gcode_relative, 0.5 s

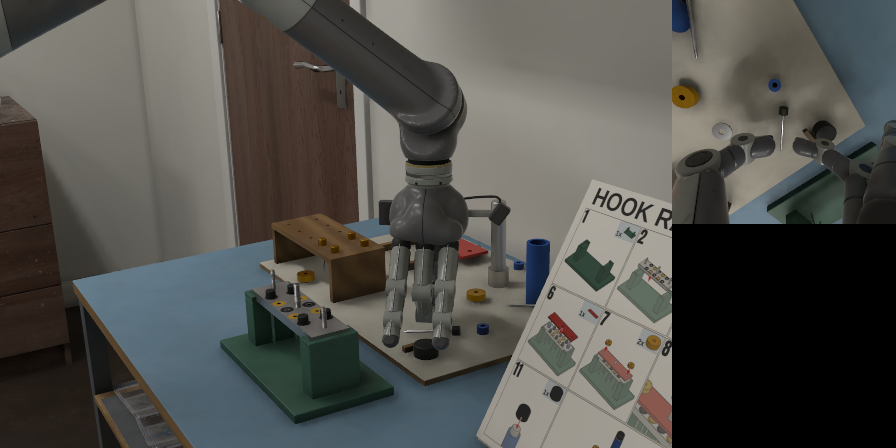R 670 -206 38, -5 -5 -100, -71 -71 7, 20, tips 0 -23 158, 30 125 157, 0 21 160, -30 123 158. Base. Camera -24 -1138 540, 49 82 -31, 85 -53 -5

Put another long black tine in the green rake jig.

G91 G1 X23.0 Y-22.1 Z-0.4 A0.8 B-1.1 C0.0 S19.7
